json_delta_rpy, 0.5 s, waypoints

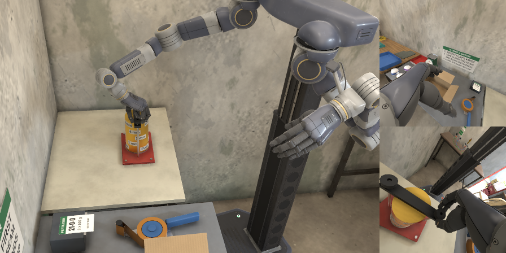R 484 -239 215, 0 0 -100, -98 21 0, 24, tips 14 26 125, 24 66 126, 6 65 126, -10 40 66, -21 39 60. L 278 393 552, 49 -50 -71, -78 -62 -11, 96, tips 15 12 123, 21 -106 124, 4 -106 125, -13 -107 122, -28 -104 102. Base. Camera 828 1007 1132, -34 -73 -59, -92 38 7

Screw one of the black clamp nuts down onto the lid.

{"right": {"position": {"x": 1.0, "y": -1.3, "z": -0.9}, "rotation": {"roll": -0.3, "pitch": -0.5, "yaw": -48.6}, "grip": 0.08, "thumb": {"thumb_x": 2.9, "thumb_y": 22.0, "thumb_z": -8.0}, "index": {"index_x": -1.7, "index_y": -9.9, "index_z": -3.5}, "middle": {"middle_x": -0.9, "middle_y": -8.9, "middle_z": -5.3}, "ring": {"ring_x": 0.0, "ring_y": 0.0, "ring_z": -5.2}, "little": {"little_x": 0.9, "little_y": 0.4, "little_z": -4.1}}, "left": {"position": {"x": 0.2, "y": -0.8, "z": 0.2}, "thumb": {"thumb_x": -0.1, "thumb_y": -0.1, "thumb_z": 0.0}}, "base": {"forward": 0.0, "left": -0.1, "turn_left": 0.0}}
